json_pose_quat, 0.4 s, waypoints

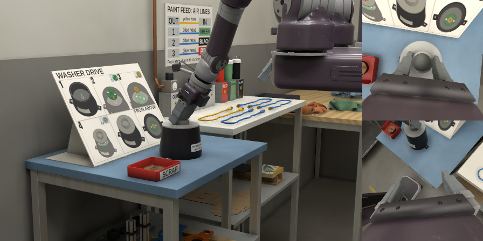R 261 -312 225, 47 45 -76, 68 -73 -1, 94. L 481 -87 117, 54 -8 -84, -14 -99 0, 52. Camera -159 1285 386, 41 -89 -18, -91 -42 0
{"right": {"position": [0.261, -0.312, 0.225], "rotation": [0.134, -0.872, -0.343, -0.321], "gripper": 0.094}, "left": {"position": [0.481, -0.087, 0.117], "rotation": [0.023, 0.956, -0.068, 0.285], "gripper": 0.052}}

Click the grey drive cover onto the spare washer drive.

{"right": {"position": [0.260, -0.311, 0.226], "rotation": [0.134, -0.872, -0.343, -0.322]}, "left": {"position": [0.481, -0.088, 0.118], "rotation": [0.021, 0.956, -0.064, 0.285], "gripper": 0.076}}
